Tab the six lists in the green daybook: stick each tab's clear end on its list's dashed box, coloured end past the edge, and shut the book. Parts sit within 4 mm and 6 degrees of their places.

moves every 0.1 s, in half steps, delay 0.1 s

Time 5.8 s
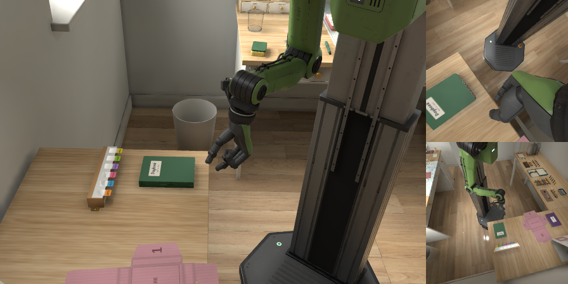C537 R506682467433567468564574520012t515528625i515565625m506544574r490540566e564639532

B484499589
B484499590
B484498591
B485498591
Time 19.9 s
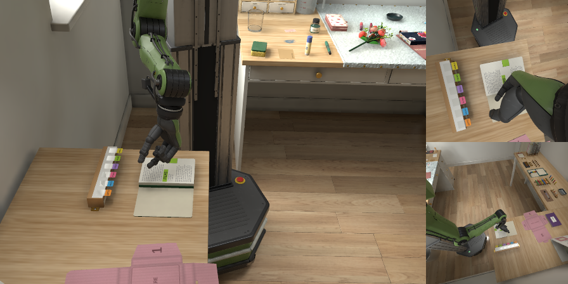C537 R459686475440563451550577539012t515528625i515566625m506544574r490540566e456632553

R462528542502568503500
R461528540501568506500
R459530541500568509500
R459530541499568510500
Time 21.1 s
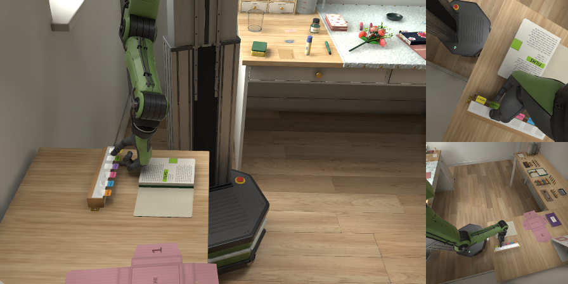C537 R438699493417554515553584490012t515528625i515566625m506544574r490540566e449630551

R500500500
R500500500500500500500
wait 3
R498500501t500506500i500495500
hold
Rt500506500i500495500
Rt500505500i501495500
Rt500505500i501495500
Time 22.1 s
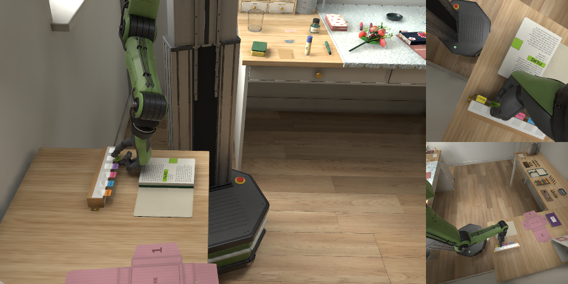C537 R438699493417554515553584490004t515533625i515561626m506543574r490540566e448630551

Rt500505500i501495500
Rt500505500i500495500
R500496500t500506500i500495500
R505484502t500502500i500495500
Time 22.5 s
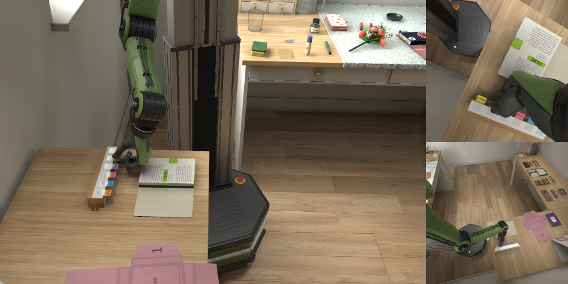C537 R438699493417554515553584490000t515538625i516556626m506543574r490540566e448630551

R513472502500498500500t501505498i501496498m500500499r500500499
R522464502501494497500t501508496i502492496m500500497r500500497
R528462505503486496500t501509496i501494497
R537474509505466493500t501513496i501492497m500500497r500500497
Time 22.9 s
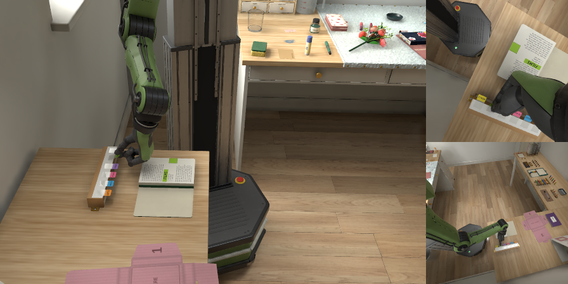C537 R440694493417554514554584491000t515540625i517551626m506544573r490540565e448630552

R546488516507448487500t501511497m500500497r500500497
R547498519506438485500t501510498i502490497m500500497
R547500519504436486500m500500497r500500497
R546500520502434487500
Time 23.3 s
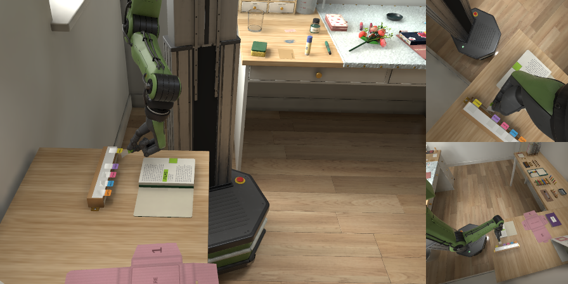C537 R449691495421561490560579512000t515542624i516553626m506544569r490540561e450632560

R547500519500434488500i501489496m500500497r500501497
R546500517499434489500
R546502517498434492500m500500497r500501498
R546502517496434493500
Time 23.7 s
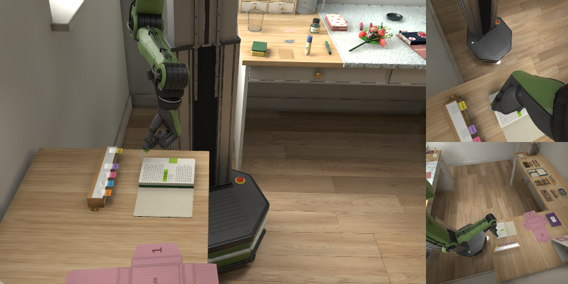C537 R459691497439567457554574539000t515543625i516553626m506544566r490541558e452633571

R546502517493434495500m500501498r500501498
R548504517491434496500
R546510516490438499500
R532518507493458499500
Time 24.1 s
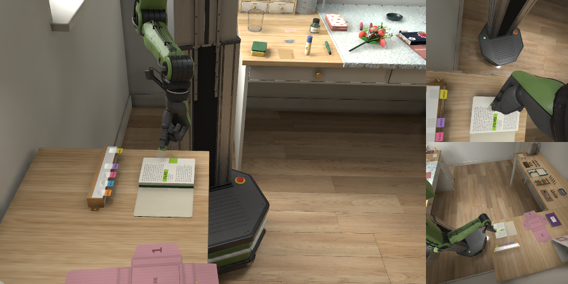C537 R470692500469566432534575557000t515542625i516553626m506544564r490542556e454633583

R514526501497480499500
R505522497
R502514499
R502506499500500500500
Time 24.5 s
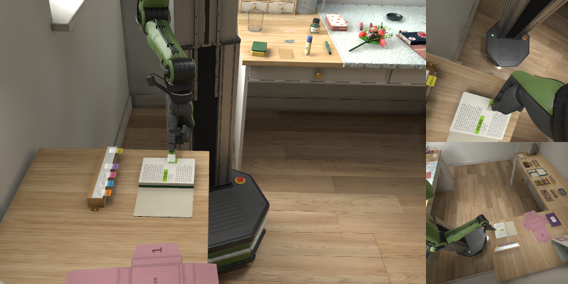C537 R474696500483564425523576560000t515543625i516553626m506545564r490542556e456633586

hold
R500500500
hold
hold
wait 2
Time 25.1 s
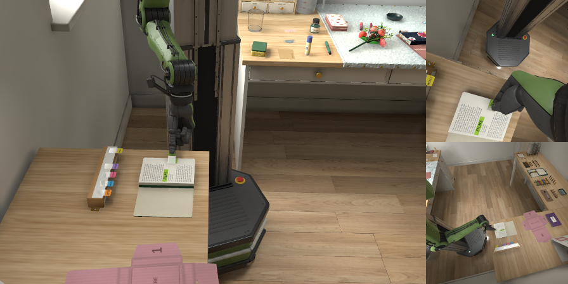C537 R475697500483564425523576560000t515542625i516553626m506545564r490542556e456633586

R500500500t501505498i501495498
R499500498500498500500t500499500i500499500
Rt500498500i500502500
Rt500497500i500503500
R500500500500500500500t500496500i499505500
Rt500492500i498511500m500499503r500499502
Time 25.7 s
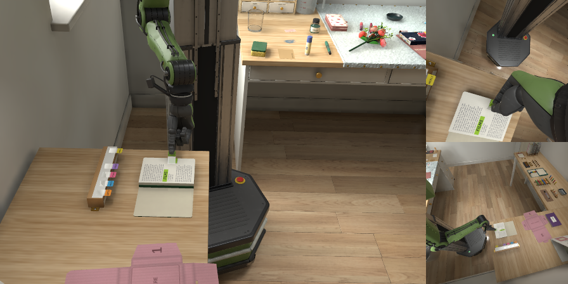C537 R474697500484564425522577560000t514539625i517552626m506545564r490542556e456633585

Ri498515500m500499506r500499505
Ri498515498m500500506r500500507
Ri499509497m500500504r500499506
Rm500501503r500499505
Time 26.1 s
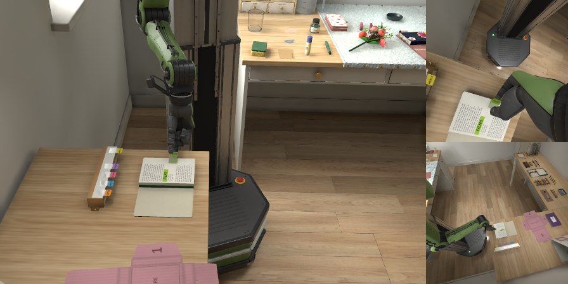C537 R474697500484564425522577560008t514532625i515567625m506544569r490541561e456633585

Ri500500499m500500502r500499504
R500500500503500501500i500498500m500500502
R502502499512498505500i500496501m500500502
R501504497524498510500i500495501m500500502
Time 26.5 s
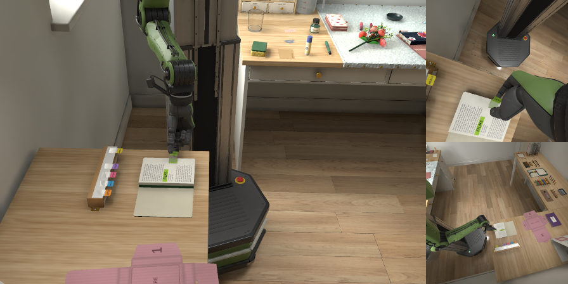C537 R474697500483565426521576562009t515532625i515568624m506544572r490540566e456633585

R503504496530496513500i500494501m500500502
R503504496532496512500i501495501
R503504496532496512500i500495500m500500501
R503504496534496511500
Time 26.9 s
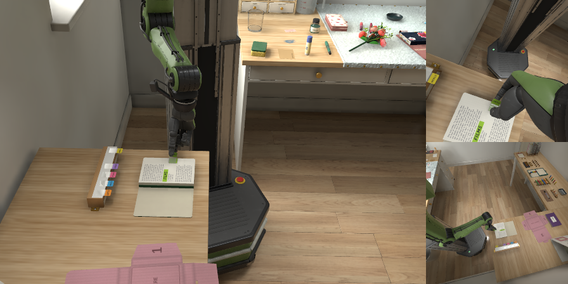C537 R475698500480577440514563577006t515532625i515563625m506544574r490540566e460634576

R503504496533496509500i500498500
R503504496530496508500
R501504497519498505500
R500502500508498502500
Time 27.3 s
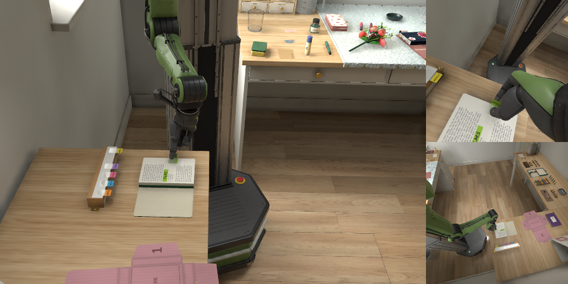C537 R475699500476587457508546589005t515532625i516560625m506544574r490540566e465634564

hold
Ri500501500
hold
Ri500502500
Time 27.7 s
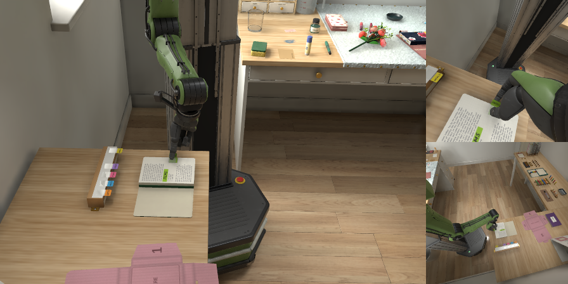C537 R475700500476588459507544589005t515532625i516560625m506544574r490540566e465634563

hold
R500498500i499502500
hold
hold
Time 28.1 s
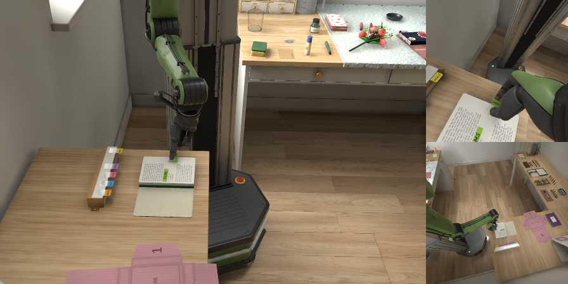C537 R475699500476588459507544589006t515532625i515561625m506544574r490540566e465634563

hold
hold
hold
R501502502504494500500
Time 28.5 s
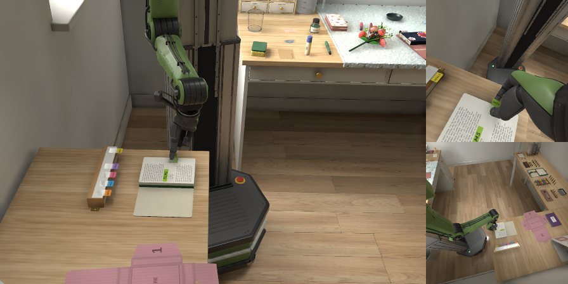C537 R475699500476588459507544589006t515532625i515562625m506544574r490540566e465634563

R500506504509488500500
R499508503512490500500
R501510502513496502500
R501508497515500503500
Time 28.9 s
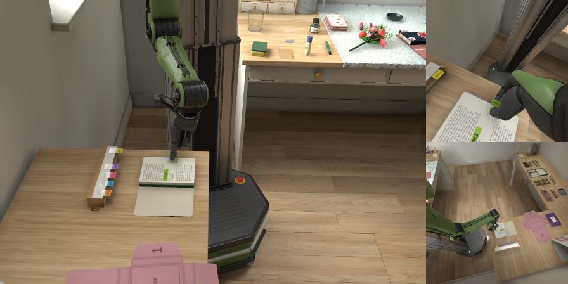C537 R475701501478590463502539592006t515532625i515562625m506544574r490540566e466634561

R501508497519500505500
hold
Rt501501499
R500510500503500501500
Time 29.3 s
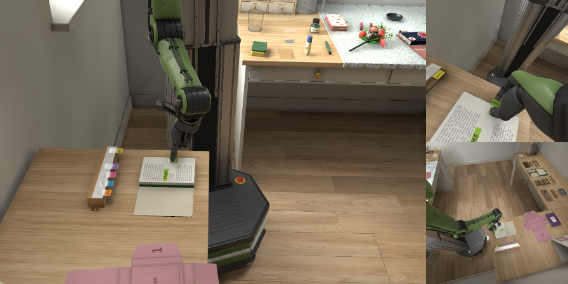C537 R475701501475592471501530595006t515532625i515562625m506544574r490540566e468633555

hold
Ri500499500
R498508501503500501500t500501500
R499508503508500502500t500499500i500501500
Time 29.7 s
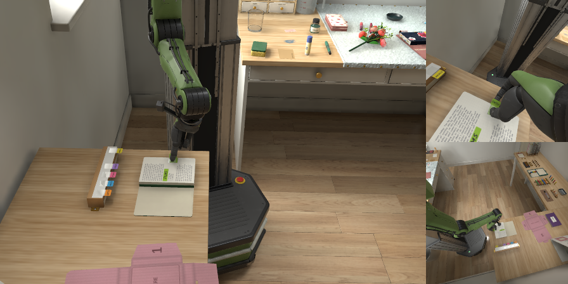C537 R475701501475592471501530595006t516532624i515562625m506544574r490540566e468633555

R499508503514500504500t500498500i500503500
R499508503515500503500t500497500i500504500
R499508503511500503500
hold
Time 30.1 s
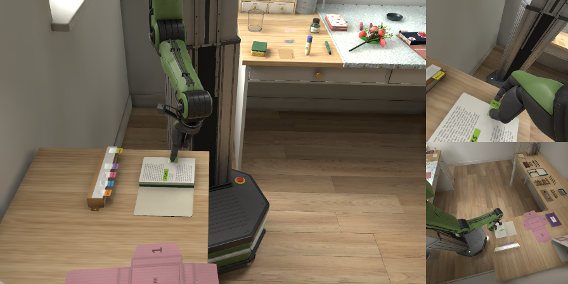C537 R475701501474594477500524597010t515528624i516564625m506544574r490540566e470632552

Rt499499501
hold
hold
hold
R499496503497500499500
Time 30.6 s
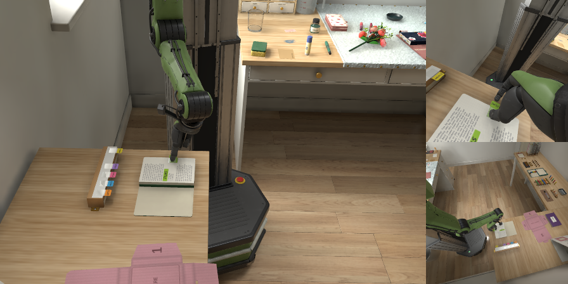C537 R475701502474594478500523597012t515527624i516565625m506544574r490540566e470632552

R497484506490502499500
R488480507472514500500t500501500
R475484509454526500500
R467494511442534498500
